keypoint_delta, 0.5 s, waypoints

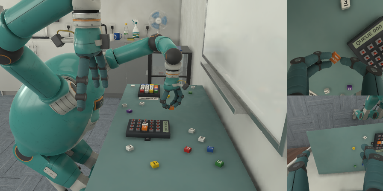R -119 195 552, 0 100 0, 12 0 99, 126, tips 0 -75 146, 12 74 147, -12 74 147. L 126 446 1053, 0 100 0, -73 0 -68, 18, tips 0 20 129, 12 -15 131, -12 -15 130. Base. Camera 512, 0 35 94, 100 0 0

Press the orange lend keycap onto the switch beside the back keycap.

R500500500t500500500i500500500m500500500 L441501413506499531495499470t500496498i500504498m500504498 B500500500
